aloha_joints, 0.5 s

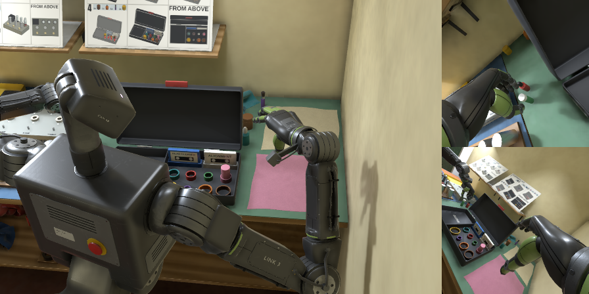R joints 21 48 23 126 98 -81 -14, 391 -245 1112, 34 43 -83, 51 66 55, 96, tips 15 -12 123, 21 106 124, 4 106 125, -13 107 122, -28 104 102. L joints 73 85 -81 117 54 -61 59, 445 411 914, -1 -1 -100, -96 -29 1, 39, tips 15 -20 124, 21 -74 125, 4 -73 125, -12 -74 122, -28 -76 109. Torso joints 400. Base. Camera -602 -618 1953, 69 35 -63, 43 -90 -4
[1.272, 1.488, -1.422, 2.048, 0.938, -1.064, 1.036, 0.40, 0.015, -0.020, 0.124, 0.021, -0.074, 0.125, 0.004, -0.073, 0.125, -0.012, -0.074, 0.122, -0.028, -0.076, 0.109, 0.362, 0.840, 0.393, 2.199, 1.713, -1.405, -0.248, 1.00, 0.015, -0.012, 0.123, 0.021, 0.106, 0.124, 0.004, 0.106, 0.125, -0.013, 0.107, 0.122, -0.028, 0.104, 0.102, 0.400, 0.000, 0.000, 0.000]

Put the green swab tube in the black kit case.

[1.269, 1.482, -1.424, 2.046, 0.927, -1.065, 1.049, 0.40, 0.015, -0.020, 0.124, 0.021, -0.074, 0.125, 0.004, -0.074, 0.125, -0.012, -0.073, 0.122, -0.028, -0.075, 0.109, 0.362, 0.840, 0.393, 2.199, 1.714, -1.405, -0.248, 1.00, 0.015, -0.012, 0.123, 0.021, 0.106, 0.124, 0.004, 0.106, 0.125, -0.013, 0.107, 0.122, -0.028, 0.104, 0.102, 0.400, 0.000, 0.000, -0.001]
